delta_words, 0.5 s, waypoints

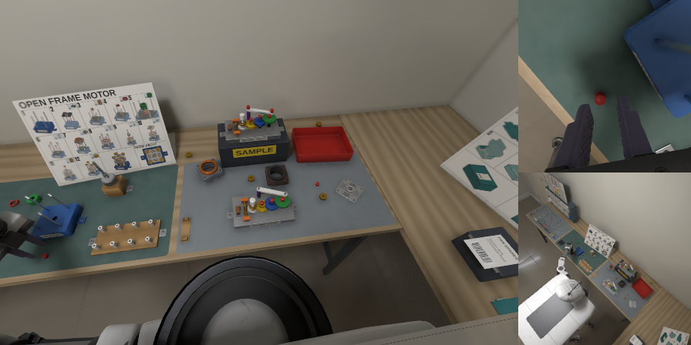R -633 614 204, 0 100 1, 21 -1 98, 25. Base. Head -9 52. Camera 663, 0 79 61, 100 0 0

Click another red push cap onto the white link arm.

R right 1 down 36 near 6 B500500500 E500500
